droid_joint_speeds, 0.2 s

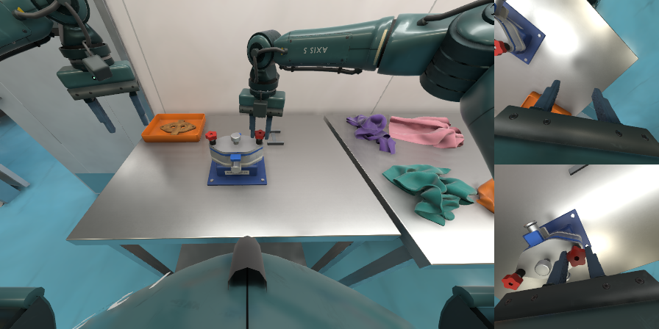R joints 113 11 -111 72 -64 83 66, 523 -38 157, 0 0 -100, -19 -98 0, 31. L joints 111 53 -90 95 -76 106 -110, 458 284 231, -1 0 -100, -46 89 1, 60. Torso joints 366. Base. Head 0 45. Camera 111 0 437, 71 0 -70, 0 -100 0

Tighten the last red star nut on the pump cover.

[0.12, -0.05, -0.20, 0.00, 0.18, -0.11, 1.94, 1.00, 0.00, 0.00, 0.00, 0.00, 0.00, 0.00, 0.00, 0.45, 0.000, 0.000, 0.000, 0.00, 0.00, 0.00]
